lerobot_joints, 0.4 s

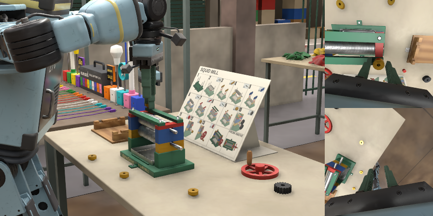R joints 103 68 -78 113 -84 103 61, 397 -357 315, -1 0 -100, -26 -97 0, 30. L joints 109 29 -108 113 90 -74 100, 387 101 180, -1 0 -100, -31 95 0, 39. Torso joints 502. Base. Camera 421 -1522 544, 1 97 -23, 100 -1 -2
{"right_j1.pos": 102.8, "right_j2.pos": 68.3, "right_j3.pos": -77.6, "right_j4.pos": 113.4, "right_j5.pos": -83.8, "right_j6.pos": 102.7, "right_j7.pos": 61.0, "right_grip.pos": 28, "left_j1.pos": 108.6, "left_j2.pos": 29.2, "left_j3.pos": -108.2, "left_j4.pos": 112.9, "left_j5.pos": 90.4, "left_j6.pos": -74.2, "left_j7.pos": 100.4, "left_grip.pos": 35, "t1.pos": 501.7, "forward.pos": 0.0, "left.pos": 0.0, "turn_left.pos": 0.0}

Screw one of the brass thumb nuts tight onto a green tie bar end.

{"right_j1.pos": 102.8, "right_j2.pos": 68.3, "right_j3.pos": -77.6, "right_j4.pos": 113.4, "right_j5.pos": -83.8, "right_j6.pos": 102.7, "right_j7.pos": 61.0, "right_grip.pos": 28, "left_j1.pos": 109.1, "left_j2.pos": 29.1, "left_j3.pos": -108.8, "left_j4.pos": 112.9, "left_j5.pos": 90.7, "left_j6.pos": -73.7, "left_j7.pos": 112.7, "left_grip.pos": 35, "t1.pos": 501.7, "forward.pos": 0.0, "left.pos": 0.0, "turn_left.pos": 0.0}
